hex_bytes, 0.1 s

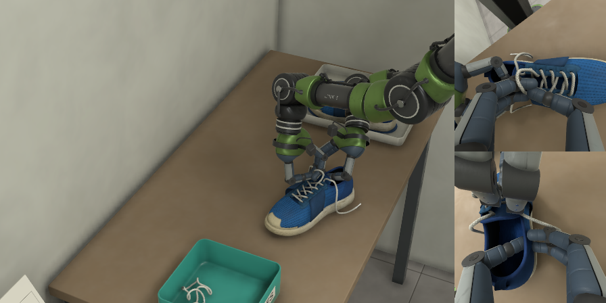R 223 1158 1476, -59 74 -32, -49 -1 87, 0, tips 0 -11 128, 12 4 128, -12 8 131. L 198 1125 1429, 49 87 -7, -76 39 -53, 0, tips 0 4 124, 12 1 127, -12 -6 130. Base. Camera 1213, -1 59 81, 100 1 0

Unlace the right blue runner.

800800800800800800FFF80080080080080080080080080080D8027E5800800800FFF800800800800800800800800800800800800
